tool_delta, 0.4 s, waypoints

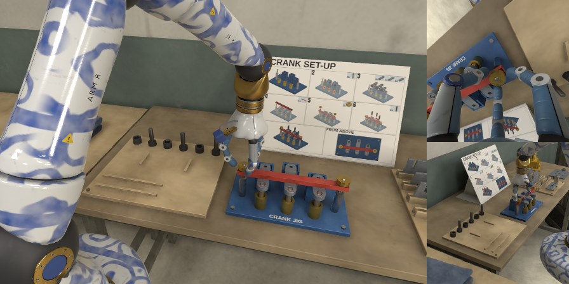R 77 434 573, -1 100 0, -24 0 97, 35, tips 0 -26 147, 22 13 146, -22 13 146. Base. Camera 537, 0 54 84, 100 0 0

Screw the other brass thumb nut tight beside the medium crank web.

R500500500500500501493t500506499i496498500m504498500 B500500500
